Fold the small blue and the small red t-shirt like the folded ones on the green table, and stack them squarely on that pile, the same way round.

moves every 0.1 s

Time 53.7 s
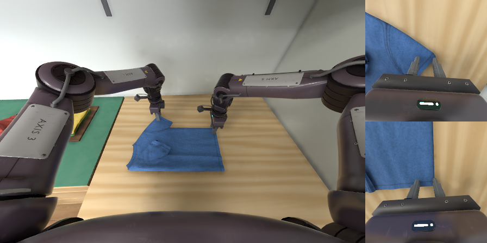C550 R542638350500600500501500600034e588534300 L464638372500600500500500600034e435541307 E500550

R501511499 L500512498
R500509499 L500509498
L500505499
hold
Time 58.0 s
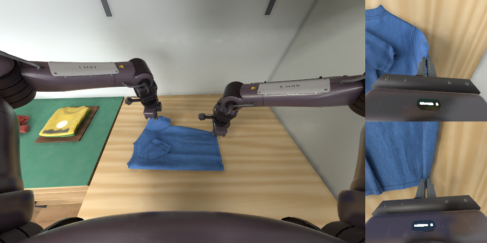C550 R542635343500598519501481598004e597532294 L464622356500598519500481598003e412529298 E500550

R500493492507500499500 L500482475506500500500
R500494492507500500500 L500484473506500500500
R500494492507500500500 L499487471506500500500
R500495491507500500500 L499490469507500500500
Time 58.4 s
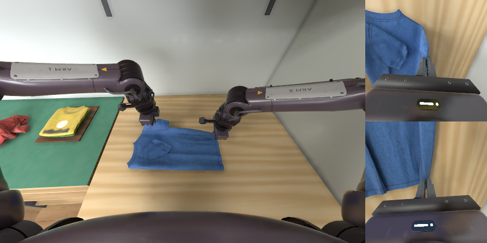C550 R542633340500596528500472596004e601531292 L464616346500596527500473596003e403526292 E500550

R500496490507500500500 L500492469507500500500
R500497490507500500500 L499496468506500500500e490496490
R500498491508500500500 L499499469506500500500
R500499491508500500500 L500503469507500500500
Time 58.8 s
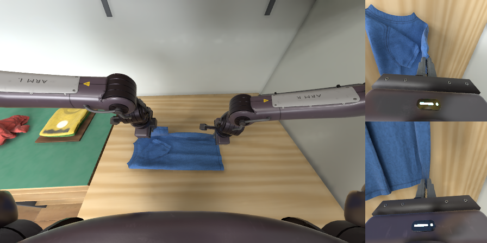C550 R542632336500592539500461592004e604531289 L464614333500593537500463593003e398525287 E500550

R500500491507500500500e505507498 L500506470507500500500
R500501492507500500500e506510498 L500509472506500500500
R500502492507500500500e506511498 L500511475506500500500
R500502493507500500500 L500513477506500500500
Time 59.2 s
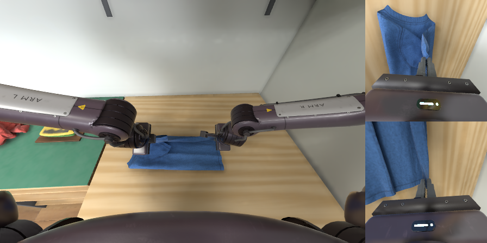C550 R542632332500587550500450587004e607535288 L464618319500588547500453588003e397526287 E500550

R500502494506500500500 L499515479506500500500
R500503495506500500500 L500515483505500500500
R499503495505500500500e502510501 L500515485505500500500e503532513
R500503495505500500500e503513500 L500515487505500500500e494555511
